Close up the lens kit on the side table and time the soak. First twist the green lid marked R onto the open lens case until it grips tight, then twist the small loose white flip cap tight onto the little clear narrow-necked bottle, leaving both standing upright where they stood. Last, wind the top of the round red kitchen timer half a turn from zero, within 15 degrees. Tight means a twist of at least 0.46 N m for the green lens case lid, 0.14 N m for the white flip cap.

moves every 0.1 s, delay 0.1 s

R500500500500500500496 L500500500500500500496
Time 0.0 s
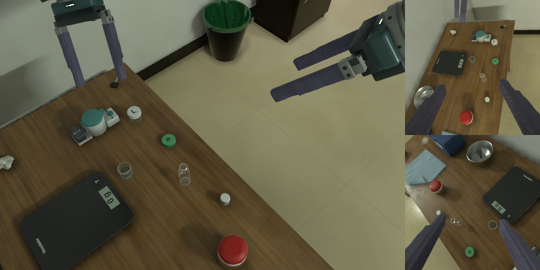C556 R449624364519580443406531512080e413527406 L526595337433571521550522584080e604561363

R504503503499496502500 L504502497499499499500
R510507508499490504490 L510506493496497498490
R518513514498484506500 L518509488493495496500
R523516517497479508494 L523512484492494494494
R527518519496476510500 L527514481491493494500
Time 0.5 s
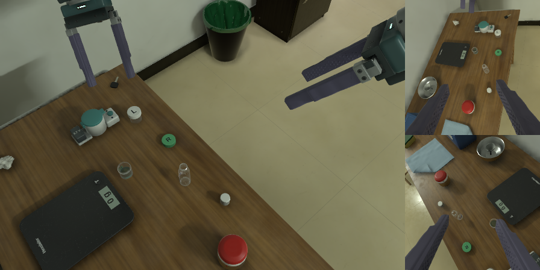C556 R454628368523580444403524495066e414530409 L531597333435575513547525585065e607560365

R526519520496474510493 L527514480490493494493
R527520521497474510500 L528514481490493493500
R526519521497474510497 L527513481490493493497
R524516519497478509500 L524511483491494494500
R517512514497483507500 L518509487493495496500
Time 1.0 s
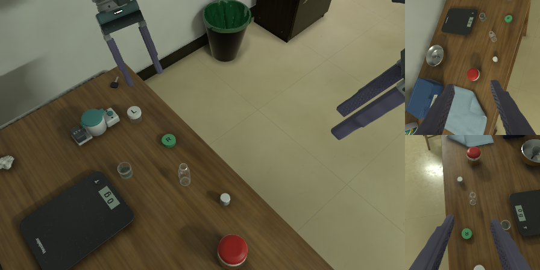C556 R469638379533581452415504448054e420543416 L546605323445583491539536585054e615556371

R510508509499490504500 L511506492496497497500
R504504504500495502500
L501500499
hold
hold
R500501500 L500502500
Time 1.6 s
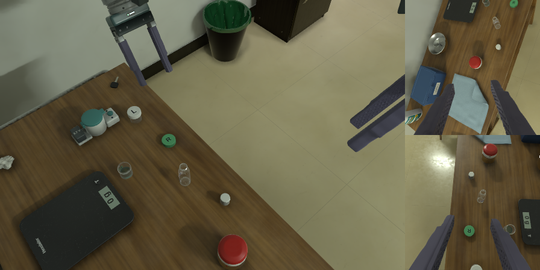C556 R471640382534582454420500440054e421545417 L549607321447584486538538585054e616555372

R500505500e500505500 L500506500e500505500
R500511500e500512500 L500511500e501512500
R500517500e499518500 L500516500e501518500
R500522500e500522500 L500521500e500522501
R500526500e502525501 L500526500e499524501
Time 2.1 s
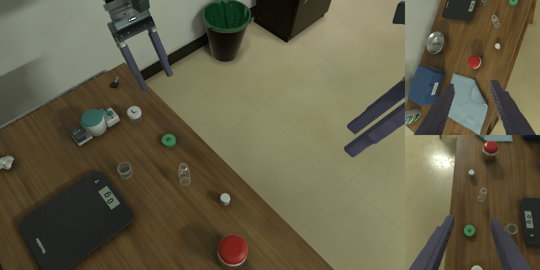C556 R471646382534582454420500440054e421552417 L549612321447584486538538584054e616562372

R500527500e502526501 L500527500e499523501
R500524500e501523500 L500524500e500522501
R500522500e500522500 L500522500e500522501
R500521500e500521500 L500522500e500521500
R500522500e500522500 L500523500e500521500
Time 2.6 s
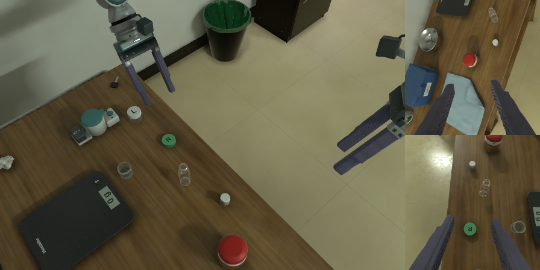C556 R471659382534582454420500440054e422564417 L549625321447584486538538584054e615574373

R500520500e500520500 L500520500e501520500
R500521500e500521500 L500521500e500521501
R499520500e500520500 L500520500e500521501
R499519500e499519500 L500519500e501520500
R500521500e500521500 L500521500e501521500
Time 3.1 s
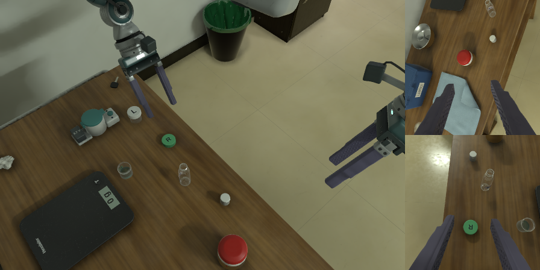C556 R471669382534582454420500440054e422573417 L549635321447584486538538585054e615582373

R500522500e500522500 L500522500e500522500
R500521500e500522500 L500522500e500521501
R500521500e500521500 L500521500e500521501
R500520500e500520500 L500520500e500520500
R500519500e499519500 L500518500e501519500
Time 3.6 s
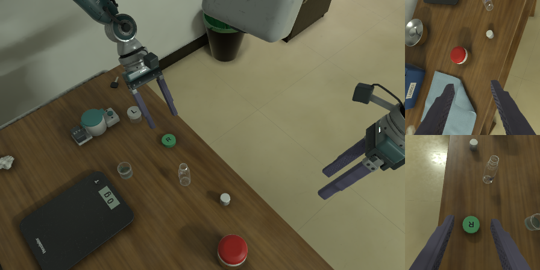C556 R471681382534582454420500440054e422586417 L549647321447584486538538585054e615596373

R500519500e499519499 L500519500e501520500
R500516500e498517499 L500516500e501519500
R500512500e497513499 L500512500e501516500
Re498507499 Le501508500
L500501500
